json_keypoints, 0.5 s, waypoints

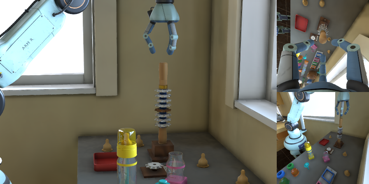R 535 160 1150, -1 0 -100, 96 -29 -1, 55, tips 0 -36 146, 31 18 146, -31 18 147. Camera 77 -1182 1261, 26 95 -18, 96 -27 0
{"arm": {"points": [535.5, 160.2, 1270.4, 498.9, 171.1, 1150.6, 570.8, 149.5, 1150.2], "thumb": [0.0, -35.8, 146.0], "index": [30.6, 17.8, 146.5], "middle": [-30.6, 17.8, 146.5]}}

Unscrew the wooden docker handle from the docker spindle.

{"arm": {"points": [533.7, 163.2, 1256.8, 512.1, 188.2, 1136.9, 556.4, 139.3, 1136.8], "thumb": [0.0, -32.8, 147.0], "index": [26.6, 14.8, 146.5], "middle": [-26.6, 14.8, 146.5]}}
